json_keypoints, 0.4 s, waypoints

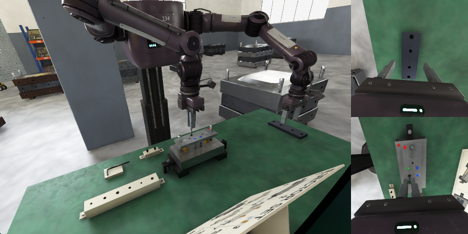R 429 -18 170, 0 0 -100, 100 0 0, 9. L 496 515 66, 0 0 -100, -5 -100 0, 78. Base. Camera 901 -290 481, -82 36 -45, 44 90 -7
{"right": {"points": [428.8, -17.9, 289.8, 414.5, -17.7, 169.8, 443.2, -17.8, 169.8]}, "left": {"points": [496.5, 515.5, 185.6, 493.9, 466.6, 65.6, 499.0, 564.3, 65.5]}, "base": [0.0, 0.0, 0.000]}

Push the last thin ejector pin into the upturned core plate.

{"right": {"points": [428.1, -17.6, 266.6, 418.4, -17.5, 146.6, 438.4, -17.5, 146.6]}, "left": {"points": [496.4, 515.4, 185.6, 493.8, 466.5, 65.6, 499.0, 564.2, 65.6]}}
